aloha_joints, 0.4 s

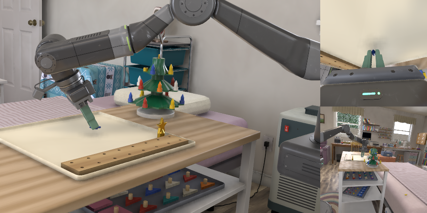R joints -48 78 29 -11 100 158, 574 410 837, -16 -45 -88, 94 -34 0, 10. Torso joints 447. Base. Camera -381 1074 1158, 70 -67 -22, -68 -73 6
[-0.834, 1.354, 0.500, -0.191, 1.747, 2.759, 0.09, 0.447, 0.000, 0.000, 0.000]

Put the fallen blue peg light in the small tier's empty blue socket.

[-0.860, 1.142, 0.831, -0.088, 1.370, 2.768, 0.07, 0.447, 0.000, 0.000, 0.000]
